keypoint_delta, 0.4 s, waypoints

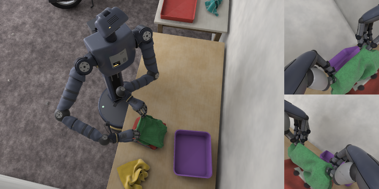R -70 1443 436, 59 79 19, 78 -61 11, 0, tips 18 45 121, 20 60 126, 4 55 125, -13 51 122, -28 53 109. L -30 1442 564, 44 79 -43, -65 61 46, 0, tips 12 -40 124, 21 -51 126, 6 -56 127, -12 -47 122, -28 -49 109. Base. Camera 2382, -2 89 45, 100 2 0

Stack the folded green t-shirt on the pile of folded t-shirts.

R481524505502498500501498500t501524487i500478491m501492496r500500500l500500500 L480524506501499499501498499t508467482i498522490m499515492r500500500l500499500 B500500500
